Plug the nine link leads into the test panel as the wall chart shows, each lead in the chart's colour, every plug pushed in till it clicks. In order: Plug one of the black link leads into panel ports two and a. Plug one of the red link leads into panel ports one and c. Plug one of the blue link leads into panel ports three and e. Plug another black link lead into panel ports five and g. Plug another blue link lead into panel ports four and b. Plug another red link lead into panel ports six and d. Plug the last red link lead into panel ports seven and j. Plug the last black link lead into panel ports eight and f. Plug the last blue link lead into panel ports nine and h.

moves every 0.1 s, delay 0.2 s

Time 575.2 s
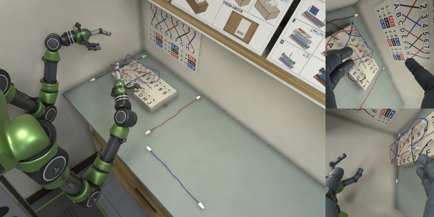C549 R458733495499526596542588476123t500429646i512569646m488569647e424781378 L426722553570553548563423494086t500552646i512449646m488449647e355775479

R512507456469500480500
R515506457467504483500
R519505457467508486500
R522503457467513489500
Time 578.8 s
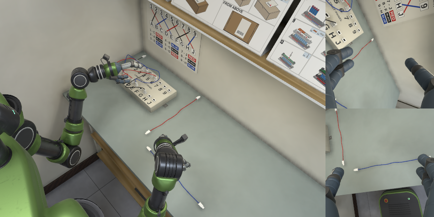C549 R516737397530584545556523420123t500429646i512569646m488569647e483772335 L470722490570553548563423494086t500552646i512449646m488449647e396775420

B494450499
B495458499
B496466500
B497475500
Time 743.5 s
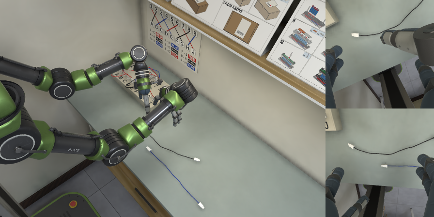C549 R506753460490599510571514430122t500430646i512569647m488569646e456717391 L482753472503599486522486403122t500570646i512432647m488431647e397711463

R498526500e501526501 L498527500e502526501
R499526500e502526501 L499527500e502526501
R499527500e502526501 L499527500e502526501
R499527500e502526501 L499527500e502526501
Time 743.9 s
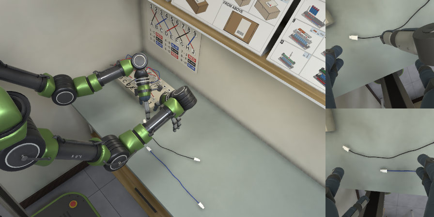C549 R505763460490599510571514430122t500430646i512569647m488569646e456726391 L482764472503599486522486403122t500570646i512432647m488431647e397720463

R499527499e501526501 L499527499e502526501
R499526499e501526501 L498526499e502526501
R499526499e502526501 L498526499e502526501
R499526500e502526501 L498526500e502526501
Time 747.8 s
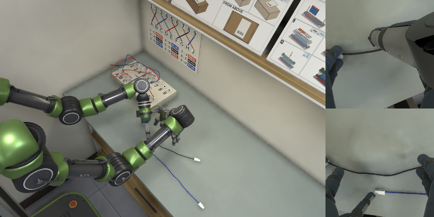C549 R505790460490599510571514430122t500430646i512569647m488569646e456755391 L482796469502599487518487402122t500570646i512432647m488431646e397750461

L498502500
L498503500
hold
hold
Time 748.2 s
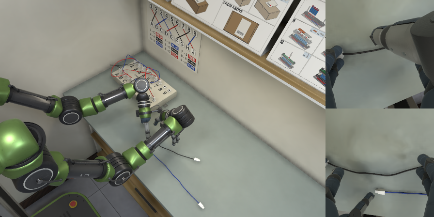C549 R505790460490599510571514430122t500430646i512569647m488569646e456755391 L481796469502599487518486403121t500570646i512432647m488432647e397750461

L498500500
L498498500
Lm500500501
L498500499i500499499
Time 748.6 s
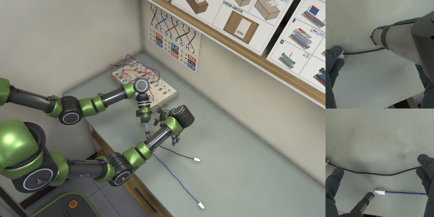C549 R505790460490599510571514430122t500430646i512569647m488569646e456755391 L481796469502599487518487402121t500570646i512432647m488432647e397750461

L498502499m500499500
L498504499
Lm500500499
Lm500500499
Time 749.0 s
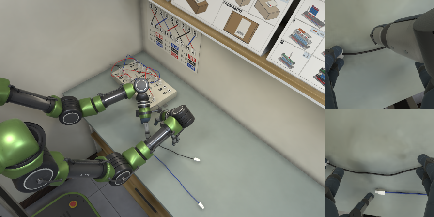C549 R505790461490599510571514431122t500430646i512569647m488569646e456755391 L481796469502599486518486403122t500570646i512431646m488431648e397750461

hold
L499501500i500501501
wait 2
L498503499
L498504499
L497507499
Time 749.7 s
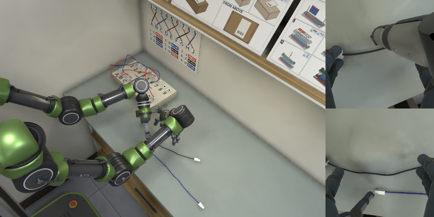C549 R505790460490599510571514430122t500430646i512569647m488569646e456755391 L481796469502599487518486403122t500570646i512431647m488431646e397750461

L497509499i500502500
L497512499
L496515499i500503501
L496517499m500501501
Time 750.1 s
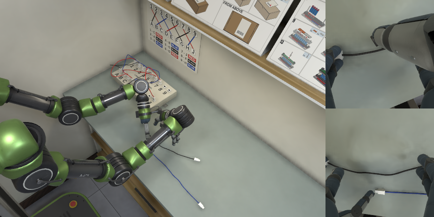C549 R505790460490599510571514430122t500430646i512569647m488569646e456755391 L481797469503599488518487402123t500570646i512430646m488430646e396751461

L496519499i500504502
L496519499
L495521499i500505503m500503502
Li500506502
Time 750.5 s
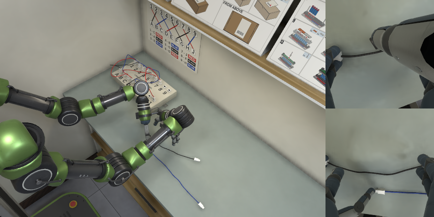C549 R505790460490599510571514430122t500430646i512569647m488569646e457755391 L481799469502600490518490402124t500570646i512429645m488429645e396751461

L495518500i500507503m500504503
L496512501i500508503m500505503
L496505501i500508503m500505503
L497500501i500509503m500506503
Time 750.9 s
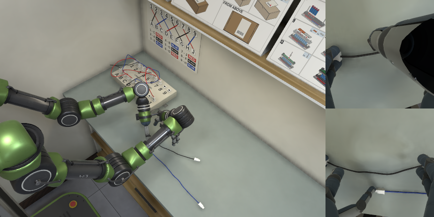C549 R505790460490599510571514430122t500430646i512569647m488569646e457755391 L481799469502600493518493402125t500570646i512428646m488429645e396751460

L497495500492501499500
L498492500i500508503
L499490499
hold
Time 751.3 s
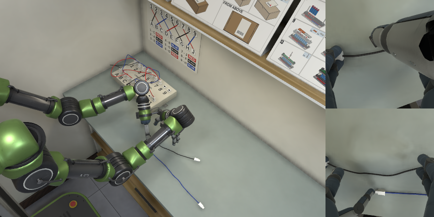C549 R506790461490599510571514431122t500430646i512569647m488569646e457755391 L481798469502599490518490402122t500570646i512431647m488432647e397751460

L499494499
Li500501500m500498499
Li500500499m500497498
Li500499499m500496498
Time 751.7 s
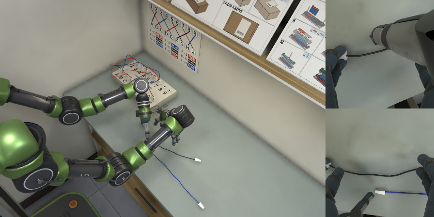C549 R505790460490599510571514431122t500430646i512569647m488569646e456755391 L481796469502599486517486402117t500570646i512436649m488436649e397750461

Li500498499m500495498
Li500498499m500495498
Li500498499m500495498
L498499500
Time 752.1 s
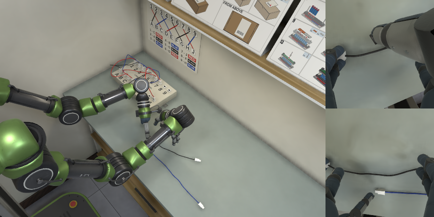C549 R505790461490599510571514430122t500430646i512569647m488569646e456755391 L481796469502599486517486403119t500570646i512434647m488434647e397750461

hold
Lm500497499
hold
Li500501500
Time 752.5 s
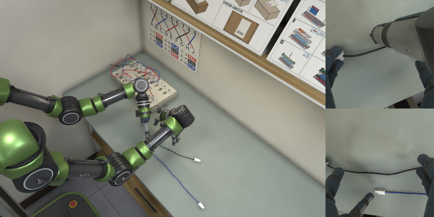C549 R505790460490599510571514430122t500430646i512569647m488569646e456755391 L481796469502599486517486403122t500570646i512431646m488431646e396750461

hold
hold
L499494499m500499500
L498489501i500501501
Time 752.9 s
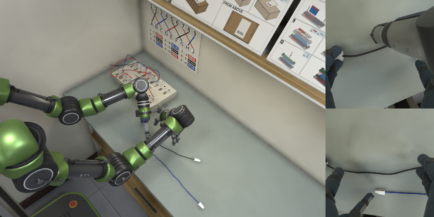C549 R505790461490599510571514430122t500430646i512569647m488569646e456755391 L481796469502599486517486403122t500570646i512431646m488430646e396750461

L495484507500496500500
L491483515500491500500
L486488526500485500500i500502501
L482493535500480500500
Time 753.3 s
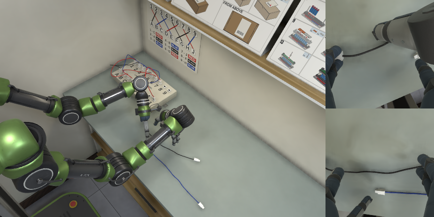C549 R506790460490599510571514430122t500430646i512569647m488569646e456755391 L480793470503599486519486403123t500570646i512430646m488430646e396750462

L479497543500477500500m500500501
L477499547500475500500m500500501
L476499548500475500500
L476499546500476500500m500500499
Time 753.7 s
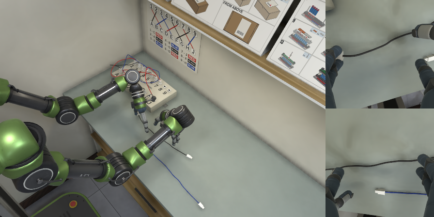C549 R505790461490599510571514430122t500430646i512569647m488569646e456755391 L475790481506599487540486409122t500570646i512431647m488431647e391754465

L477499541500481500500
L479499535501486500500
L482500526i500501500
L486500518
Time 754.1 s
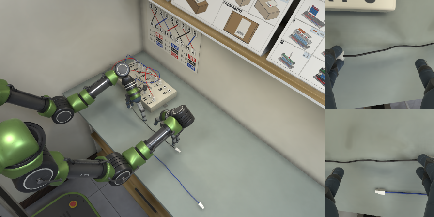C549 R505790461490599510571514430122t500430646i512569647m488569646e456755391 L468790496509599488561486422121t500570646i512432647m488432647e383758468

L493500508500499500500
L499499500
Lm500498500
hold
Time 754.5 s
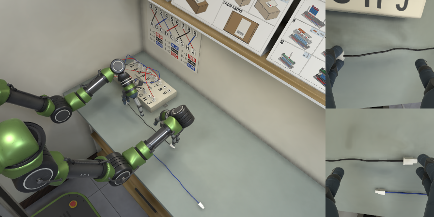C549 R505790461490599510571514430122t500430646i512569647m488569646e456755391 L464791502509599489565486425121t500570646i512432647m488432646e380759470

hold
hold
R495503501
R490506503
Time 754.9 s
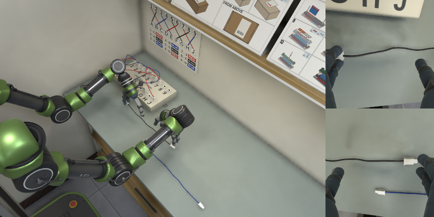C549 R505790461490599510571514430122t500430646i512569647m488569646e456755391 L464790501509599489565486426122t500570646i512432647m488431647e380759470

R486509505 Li500500499
R486509505
R489509504
R493509502
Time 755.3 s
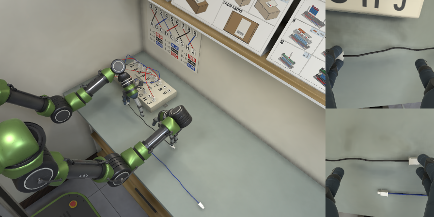C549 R503792462490599510571514430122t500430646i512569647m488569646e455756391 L464790501509599489565486425122t500570646i512431646m488431647e380759470

R497507500 Li500501501
R499506499 Lm500500499
R500504499
R499504500
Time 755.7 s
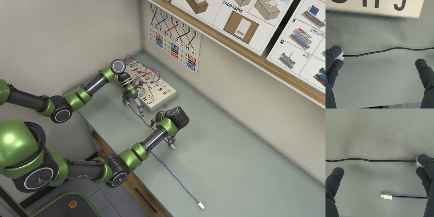C549 R501795463490599510571514430122t500430646i512569647m488569646e453757390 L464790501509599489565486425122t500570646i512431646m488431647e380759470

R499502500
hold
hold
R499502499 Lm500499500
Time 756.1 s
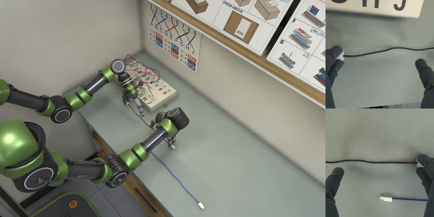C549 R501796463490599510571514430122t500430646i512569646m488569646e453757390 L464790501509599489565486425122t500570646i512431647m488431646e380759470

R499504499
R498507498m500500501
R498509498 Li500500501
R498511498m500499501
R498514498 Lm500500501
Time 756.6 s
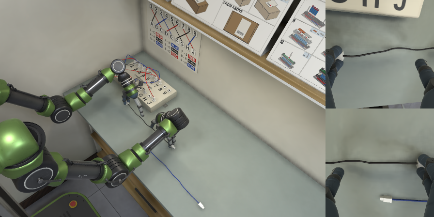C549 R501797462491599509571513430123t500430646i512570646m488570646e453758390 L464790501509599489565486425122t500570646i512431647m488431646e380759470

R498516497i500498501 Li500501500
R497518497m500497501
R497518497i500497502
R497520496i500496502m500496502
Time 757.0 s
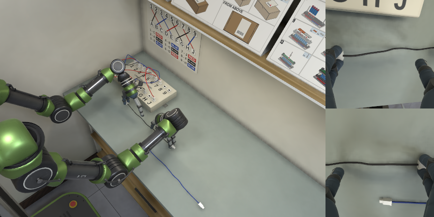C549 R501799462493599508571511430124t500430646i512571645m488571646e452758390 L464790501509599489565486425122t500570646i512431647m488431647e380759470

R498519496m500495502
R498516496i500494503m500494503
R499511496m500493503 Lm500500499
R499504497i500493503
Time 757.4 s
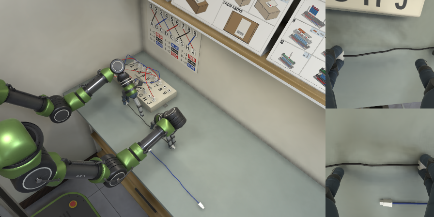C549 R500799463495600506571508430125t500430646i512572646m488572645e452758391 L464790501509599489565486426122t500570646i512431647m488431647e380758470

R500499497m500493503 Li500500499
R499494498i500493502m500493502 Lm500499499
R499491499
R499489500 Lm500499500
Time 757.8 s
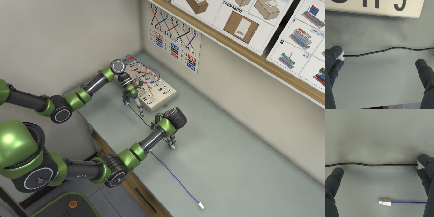C549 R501799462494600507571509430123t500430646i512570647m488569647e452758391 L464791501509599489565486425121t500570646i512432647m488432646e381759470

hold
Ri500499500 L499499499
Ri500501500m500501500 Li500500501
hold
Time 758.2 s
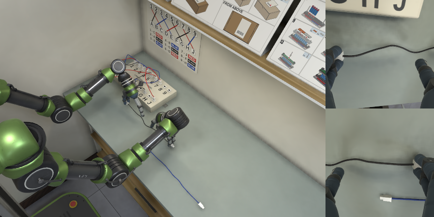C549 R501796462490599509571513430118t500430646i512565648m488565648e453758390 L464790501509599489565486425122t500570646i512431646m488431646e380759470

Ri500503499m500502500
Rm500502499
Ri500503499m500503499
Li500501500
